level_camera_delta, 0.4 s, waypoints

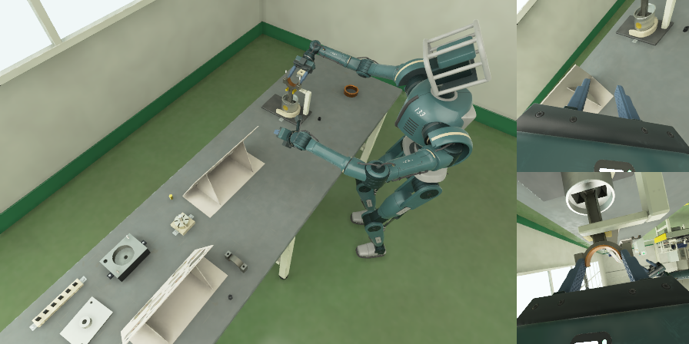R 190 1182 1493, -53 50 -68, 79 2 -61, 65. L 92 1115 1020, -35 60 72, 84 54 -4, 46. Base. Camera 1409, -1 81 59, 100 1 0

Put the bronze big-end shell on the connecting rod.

R500501500501500499512 L500500500 B500500500
